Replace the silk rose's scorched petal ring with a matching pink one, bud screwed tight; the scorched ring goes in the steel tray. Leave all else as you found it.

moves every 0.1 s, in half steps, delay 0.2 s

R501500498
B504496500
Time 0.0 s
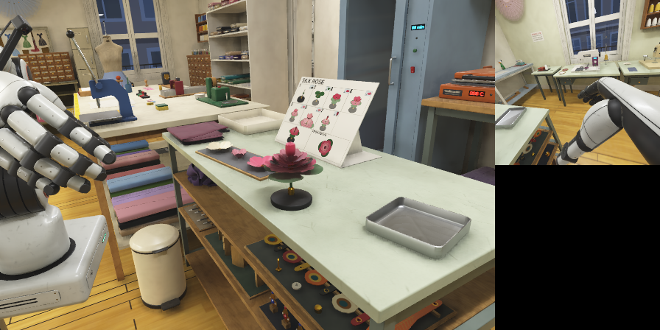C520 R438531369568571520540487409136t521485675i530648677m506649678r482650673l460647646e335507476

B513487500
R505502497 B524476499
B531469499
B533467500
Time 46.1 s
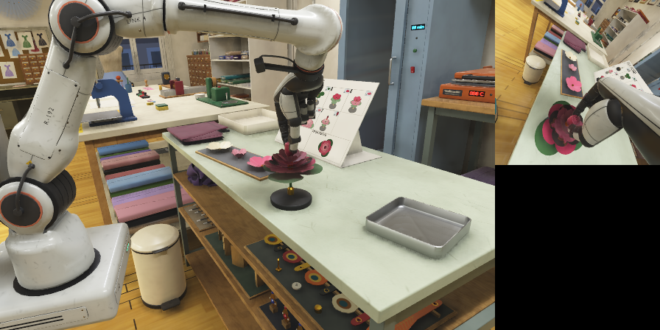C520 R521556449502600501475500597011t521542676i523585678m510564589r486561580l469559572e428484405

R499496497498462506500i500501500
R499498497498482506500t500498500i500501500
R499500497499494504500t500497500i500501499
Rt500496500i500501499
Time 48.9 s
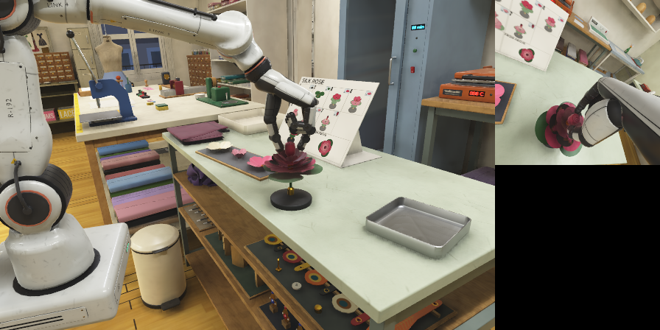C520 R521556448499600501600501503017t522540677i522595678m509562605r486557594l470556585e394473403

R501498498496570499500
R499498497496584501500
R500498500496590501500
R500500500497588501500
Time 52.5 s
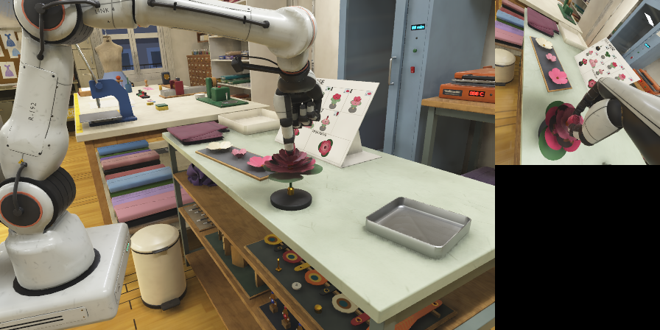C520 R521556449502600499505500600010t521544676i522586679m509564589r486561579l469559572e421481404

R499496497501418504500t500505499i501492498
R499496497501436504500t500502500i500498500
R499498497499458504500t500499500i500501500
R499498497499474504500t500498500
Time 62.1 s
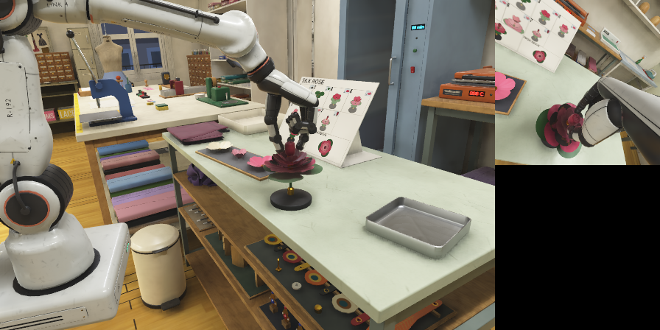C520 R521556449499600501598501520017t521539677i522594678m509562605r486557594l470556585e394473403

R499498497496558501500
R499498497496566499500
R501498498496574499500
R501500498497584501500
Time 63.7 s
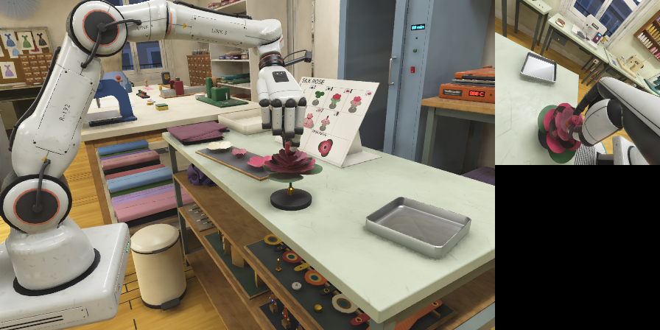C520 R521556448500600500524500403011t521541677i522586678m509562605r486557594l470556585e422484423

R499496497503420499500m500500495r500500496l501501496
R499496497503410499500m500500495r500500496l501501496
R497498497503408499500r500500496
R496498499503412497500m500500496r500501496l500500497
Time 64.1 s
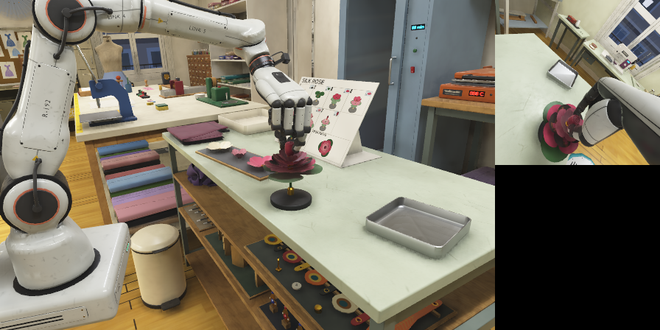C520 R521556448499600499571501430010t521542676i522585678m509562599r486557588l470557579e408477414

R496498499503420497500t500510498m500500496r499501496l500501497
R494498498505426497500
R495498496505434497500m500500496r499501496l500501497
R497498497504442499500
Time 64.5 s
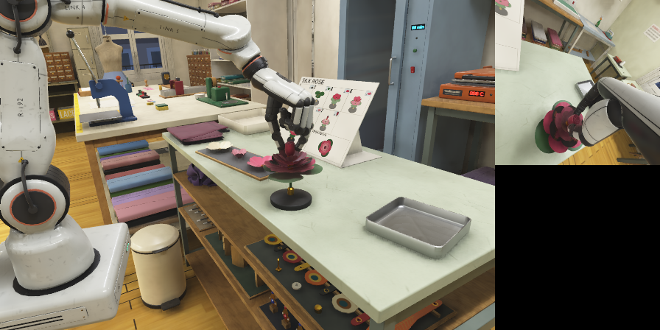C520 R521556449499600499599501486009t521544676i522586678m510562594r486558583l470558575e396474405

R497498497503448499500m500501497r500502497l500501498
R497498497503452499500
R497498497504454499500m500502498r500502499l500501499
R497498497504454499500
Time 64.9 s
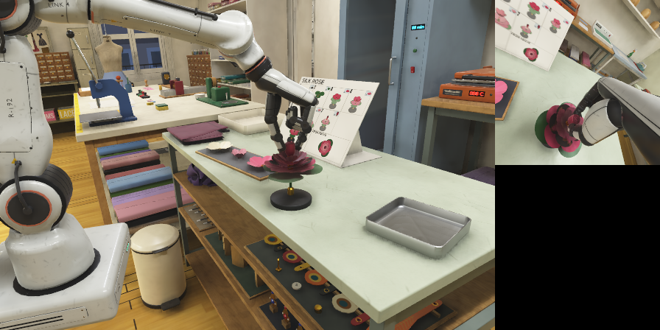C520 R521556449500600498596501527009t522544676i522587678m510563590r486560580l469559573e394474403

R497498497504452501500
R496498499504452501500
R498498499504448501500
R496496499502444501500
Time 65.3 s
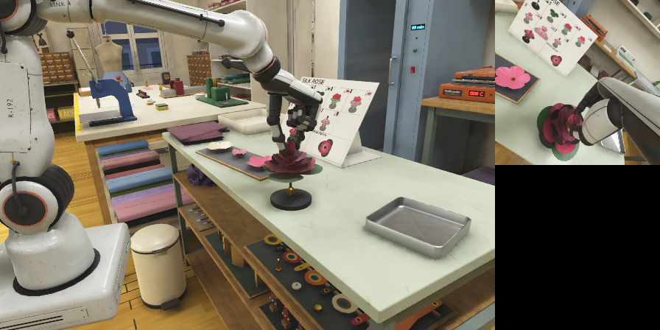C520 R521556449500600499580500560010t521544676i522587678m510564589r486561580l469560572e398474403

R497496497502440501500
R497496497504432501500
R498496499504424501500
R498496499501420503500
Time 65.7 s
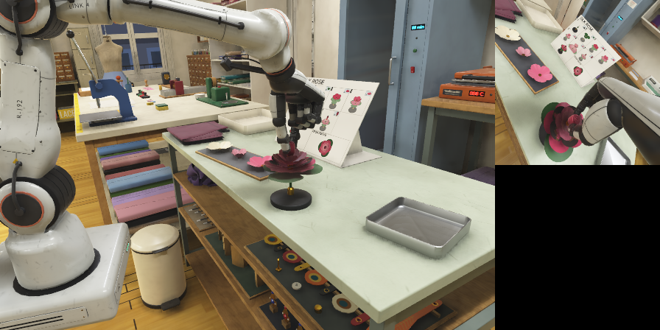C520 R521556449501600499544500590010t521544676i522587678m510564589r486561580l469560572e409476403

R497496497501418503500
R497496497501416504500
R499498497501414504500
R500500500501422504500
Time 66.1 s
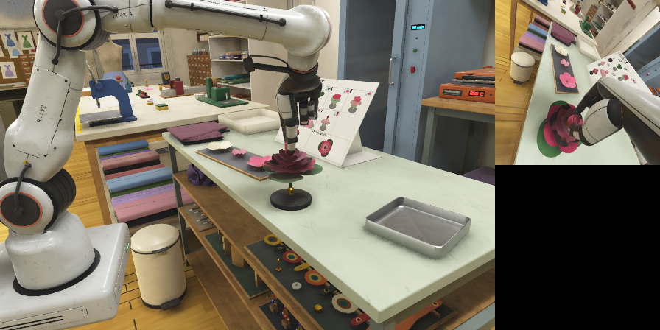C520 R521555449502600500483501598010t521544676i522586678m510564589r486561580l469560572e428484405

R498500499501442504500
R498500499498462506500
R498500499498482506500
hold
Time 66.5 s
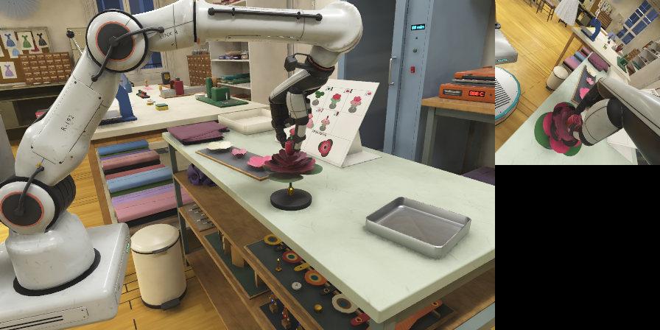C520 R521555449502600501443500582010t521544676i522586678m510564589r486561580l469560572e440492408

hold
hold
hold
R498496499
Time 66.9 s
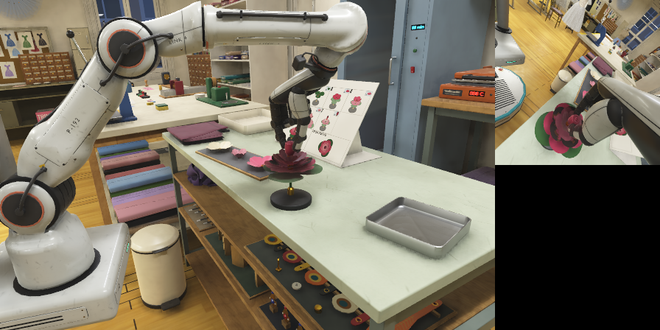C520 R521556449500600501439499579010t521544676i522586678m510564589r486561580l469560572e443495409

R498494499
R496492499
R497490497
R499488497
R498488499t500508498i502488497
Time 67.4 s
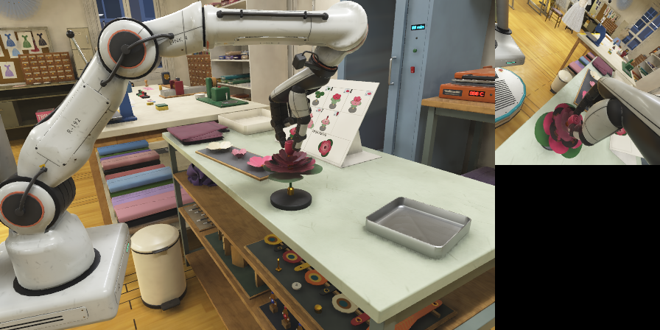C520 R520555449499600500439499579010t521544676i522586678m510564589r486561580l469560572e443495409

R498490499
hold
hold
hold
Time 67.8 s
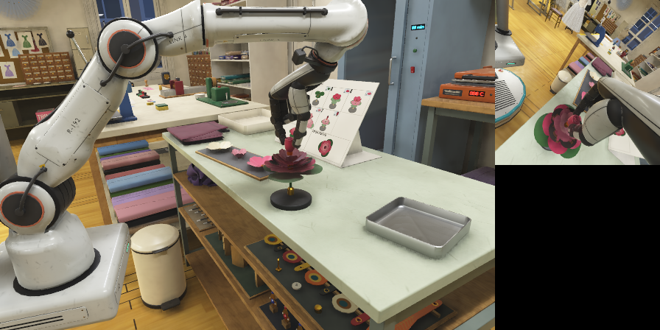C520 R521552449500600501439499579010t520543676i522585678m510564589r486561580l469560572e443495409

hold
R498494499
R498488499
R499480497
R501476496500504500500
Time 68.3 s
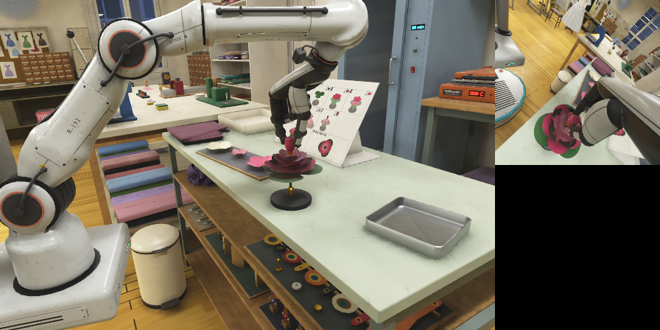C520 R521552449499600500439499579011t520543676i522585678m510564589r486561580l469560572e444495409

R514478490498512499500
R530484480500518500500
R541496471500526500500
R547508467500534500500
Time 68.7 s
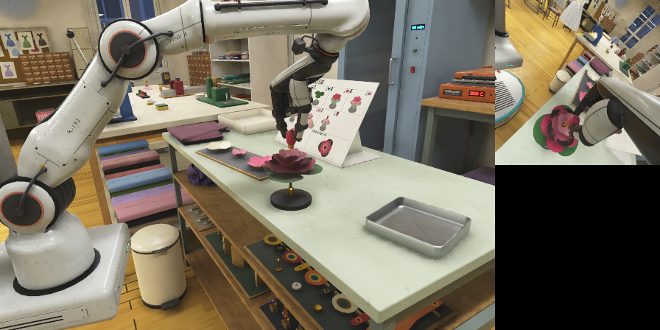C520 R523547448500600500444500583011t520543676i522585678m510564589r486561580l469560572e446497408

R546516469501536498500
R543520472501536496500
R538526475501538496500
R533528477501536496500
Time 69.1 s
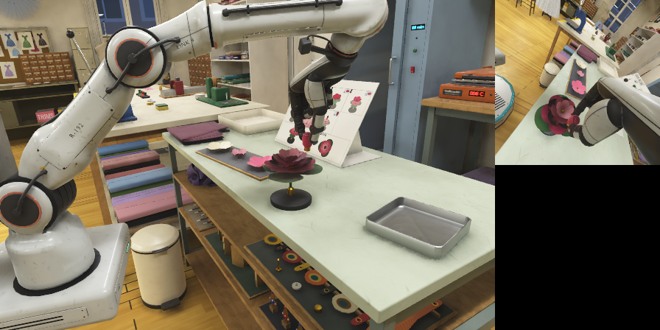C520 R533550441499600500466500594011t520543676i522585678m510564589r486561580l469560572e448499404

R530530478499536496500
R530534480499538496500
R526538483501538496500
R523540482501536496500
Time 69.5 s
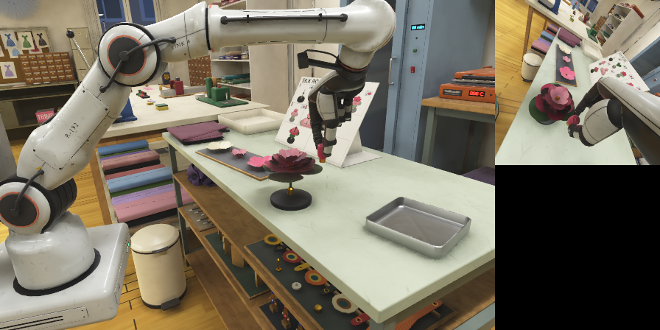C520 R541557436499600500493500600011t520543676i522585678m510564589r486561580l469560572e446496401

R520540485499536496500
R517544487499536496500
R514550490499536496500
R512554489499536496500t502510498i501490497
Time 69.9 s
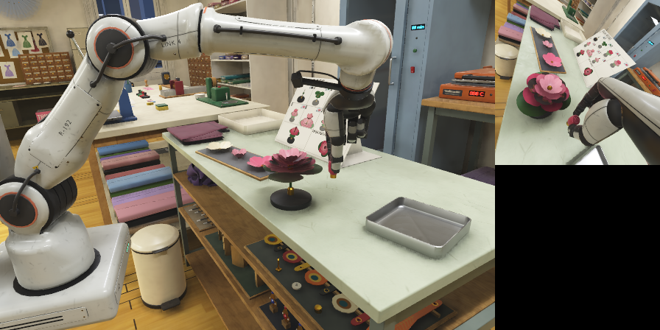C520 R546566433498600500521500598011t520543676i522585678m510564589r486561580l469560572e442493400

R506554494499534497500
R502548494499528497500
R501538498499520496500
R498524499499512496500
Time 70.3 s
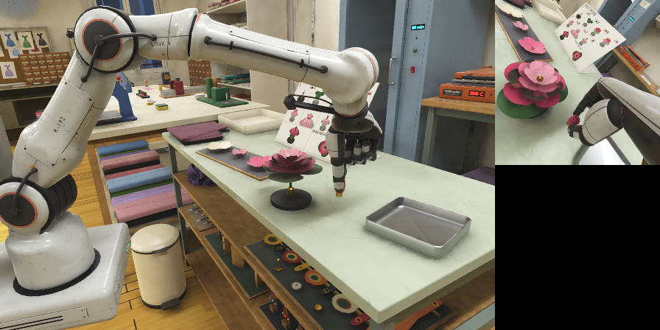C520 R549578431498600500546501589011t521543677i522585678m510564589r486561580l469560572e439491400

R498514499499506497500
R498508499501504498500
R498504499
hold
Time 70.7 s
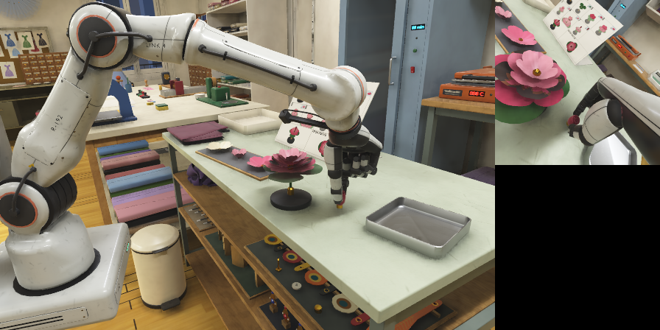C520 R550583431500600500553500585011t521543677i522585678m510564589r486561580l469560572e438490400

hold
hold
R497500501
R497504501
R498506499
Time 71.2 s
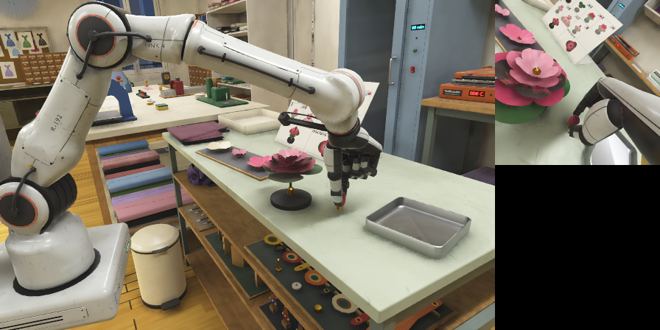C520 R550584431500600500553500585011t521543677i522585678m510564589r486561580l469560572e437490400

R498506499
R498504499
R498506499
R498506499
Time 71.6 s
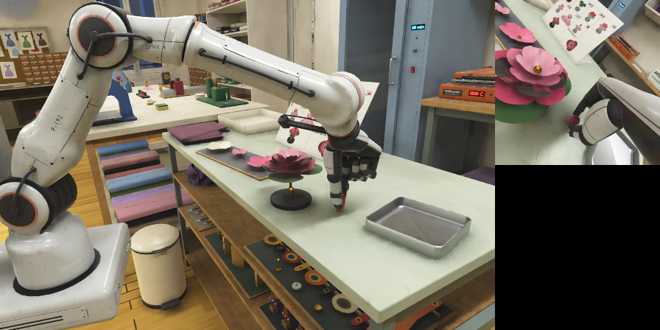C520 R549586431500600500553500585011t521543677i522585678m510564589r486561580l469560572e438490400

R498498499
hold
hold
hold
hold
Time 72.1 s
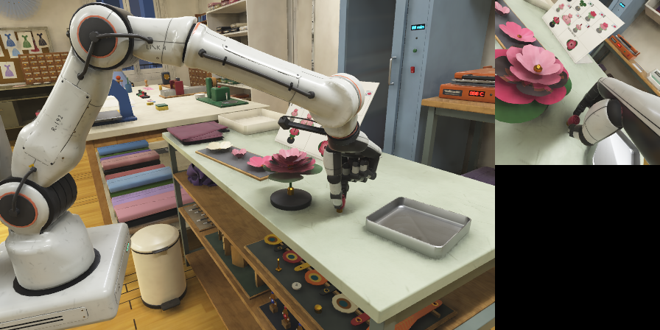C520 R549586431500600500553500585011t521543677i522585678m510564589r486561580l469560572e438490400

hold
Rt501509498
Rt501504499i501495499
Rt500499500i500501500
hold
Rt500498500i500501500
Rt500498500i499502500
Rt500497500i499503500
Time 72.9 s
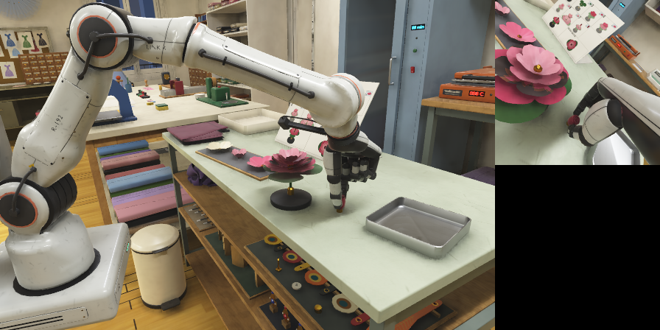C520 R549586431500600500553500585013t521541677i522587678m510564589r486561580l469560572e438490400

Rt500492500i499511500m500500503r500497504l500500503
Rt501495500m499498510r500497509l501497507
Rm499499507r500497509l502495506
Rm499499509r500499503l501498506
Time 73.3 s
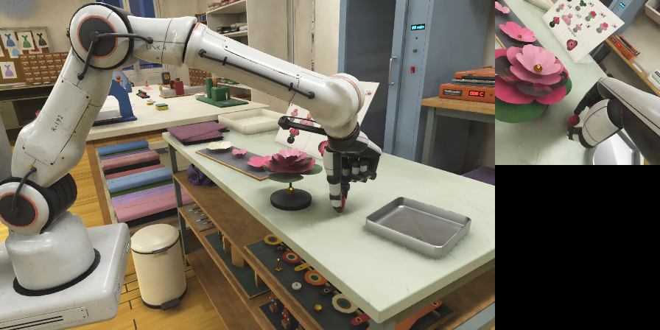C520 R549586431500600500553500585024t521534677i521596678m509563593r486558584l469558576e438490400

Rm500500508r500500503l500501504
Rr500500503l500501504
hold
Rm500500502r500500503
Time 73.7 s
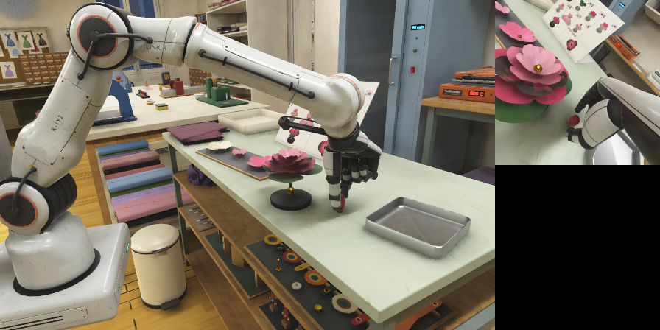C520 R549586431500600500553500585025t521534677i521599678m509562603r486557590l469557583e438490400

R498486499l501499501
R498470499r500500502
R495446503499492497500t500497500i500503500
R490424505496482494500t500501500i500499500
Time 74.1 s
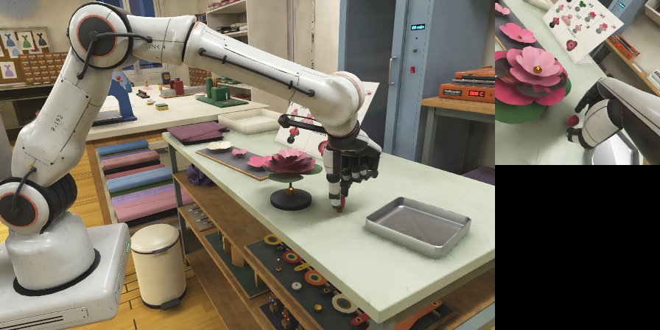C520 R549584431500600500553500585025t521534677i521599678m509562605r486557593l470556584e438490400

R482418509495472490500t500495500i500504500
R473424512495466490500t500499500i500501500
R468436515495464490500t500495500i500505500
R465444518497464491500t500499500i500502500
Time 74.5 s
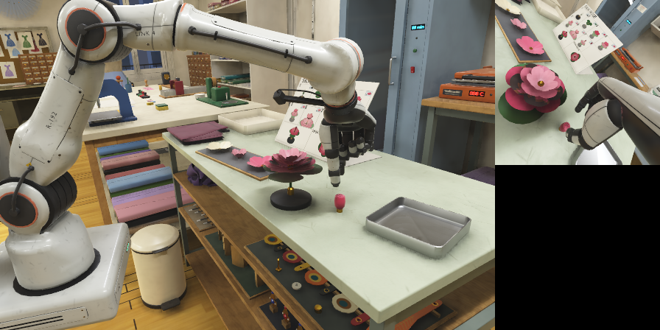C520 R546567433508600497536500593029t521531677i522602678m509562605r486557594l470556585e432486400

R463450517497464489500t500495500i500504500
R458454518499464489500t500498500
R453458520499464489500t501495500i500504500
R452464524499464489500t501492500i500508500
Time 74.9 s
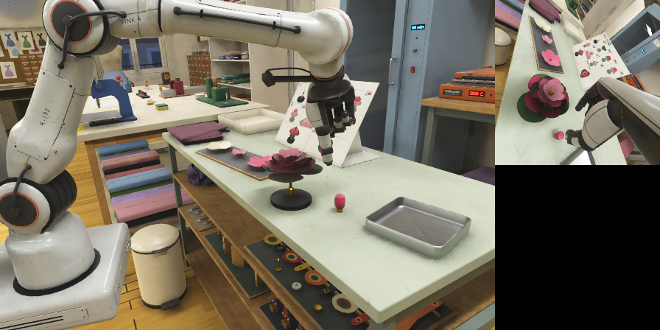C520 R539556437518598498510500600035t521528677i522606679m509562605r486557594l470555585e426483401

R448468525501466490500t500492500
R443470526501464490500
R441482527502466492500
R440496529502470492500
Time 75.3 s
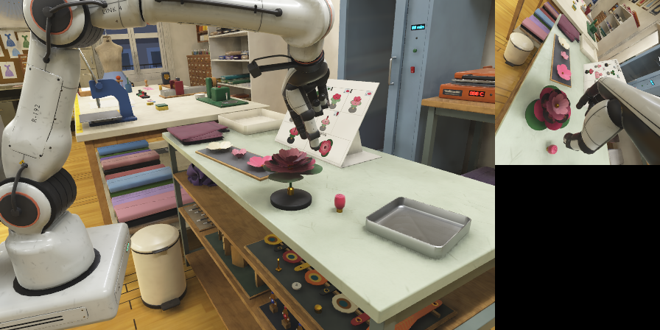C520 R528548443528596504483501598047t521520677i522613679m509562605r486557594l470555585e418479402

R455510521502476494500
R471520512503484497500
R486522504502490501500
R496514501
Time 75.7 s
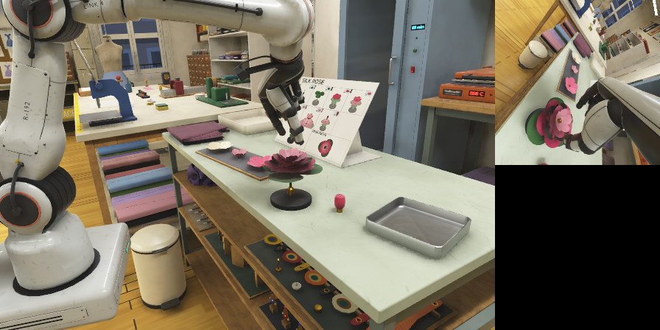C520 R519550448532594511465501594047t521519677i522614679m509562605r486557594l470555585e412477402

R498506499
hold
hold
hold
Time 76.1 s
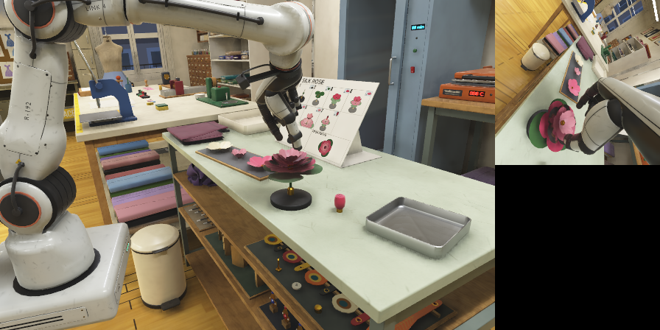C520 R519552448531594512463500593047t521519677i522614679m509562605r486557594l470555585e413478402

hold
R497514497
R497528497
R499528497
R498522499t500506500i500497500
R496516499t500508500i500495500
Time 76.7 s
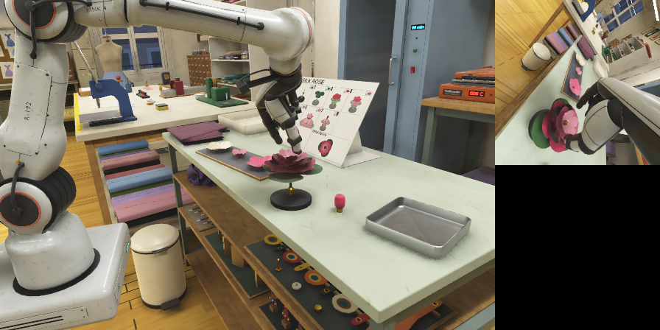C520 R519556448531594512463500593047t521519677i522614679m509562605r486557594l470555585e414478402

R496508499i500495500
Rt500505500i500494500
R498500499t500499500i500494500
Rt501500500i500498500
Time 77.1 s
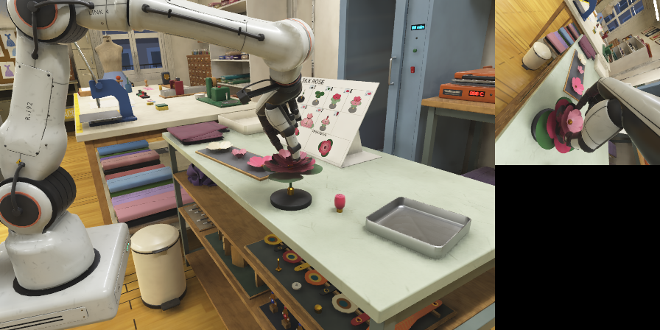C520 R518559448531594512463500593039t521525677i522609679m509562605r486557594l470555585e414478402

Rt500506499i500494499m500500499r500501499l500500499
Rt501513498i501490498m500499495r500500496l500500496
Rt501516498i501487498r500500496l501500496
Ri501487498m500500495r500500496l501501496
